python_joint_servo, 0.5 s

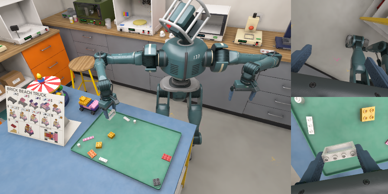R joints 99 92 -98 114 -90 90 -44, 349 -447 103, 2 0 -100, 91 -42 2, 63. L joints 135 96 -120 144 -81 102 -130, 249 328 147, 0 1 -100, 0 -100 -1, 110. Torso joints 382. Base. Camera 1116 -137 906, -75 -9 -66, -8 100 -5
right.servo_j([1.724, 1.609, -1.709, 1.984, -1.574, 1.568, -0.765])
right.gripper.move(0.063)
left.servo_j([2.349, 1.677, -2.088, 2.514, -1.411, 1.785, -2.268])
left.gripper.move(0.110)
torso.move(0.382)
base.move(0.000, 0.000, 0.000)

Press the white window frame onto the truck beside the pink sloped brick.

right.servo_j([1.827, 1.892, -1.703, 1.894, -1.610, 1.686, -1.190])
right.gripper.move(0.051)
left.servo_j([2.341, 1.680, -2.097, 2.517, -1.427, 1.775, -2.270])
torso.move(0.386)
